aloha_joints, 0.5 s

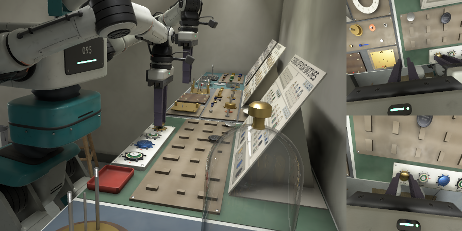R joints 112 -5 -99 91 -68 79 -92, 340 103 37, 0 0 -100, 8 -100 0, 32. L joints 124 64 -98 115 113 -104 57, 370 292 143, 0 0 -100, 8 -100 0, 19. Torso joints 268. Base. Camera 675 -837 332, -29 92 -27, 95 31 4
[2.170, 1.111, -1.710, 2.000, 1.978, -1.819, 1.002, 0.15, 1.956, -0.093, -1.737, 1.595, -1.182, 1.374, -1.606, 0.25, 0.268, 0.000, 0.000, 0.000]

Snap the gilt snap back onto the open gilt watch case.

[2.169, 1.111, -1.711, 1.998, 1.977, -1.819, 1.000, 0.15, 1.931, -0.100, -1.760, 1.599, -1.207, 1.350, -1.599, 0.18, 0.268, 0.000, 0.000, 0.000]
